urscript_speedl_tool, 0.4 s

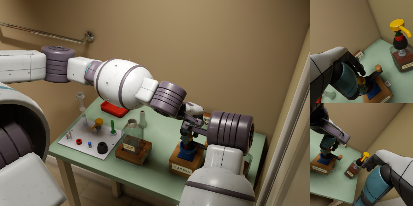R 203 664 570, 0 100 0, 57 0 82, 119, tips 21 -14 152, 30 130 154, 6 130 155. L 120 750 766, 0 100 0, -56 0 -83, 25, tips 21 -36 153, 33 -81 154, 8 -82 154. Camera 918, 0 62 78, 100 0 0

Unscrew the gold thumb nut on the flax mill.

speedl(in_tool([0.000, 0.000, 0.000, 0.00, 0.00, 0.00]), a=5) # right
rq_move(0) # right
set_thumb([0.000, 0.000, 0.000]) # right
set_index([0.000, 0.000, 0.000]) # right
set_middle([0.000, 0.000, 0.000]) # right
speedl(in_tool([-0.007, 0.000, 0.000, 0.00, -0.01, 1.89]), a=5) # left
rq_move(187) # left
set_thumb([0.000, 0.003, 0.000]) # left
set_index([0.000, -0.003, 0.000]) # left
set_middle([0.000, -0.002, 0.001]) # left
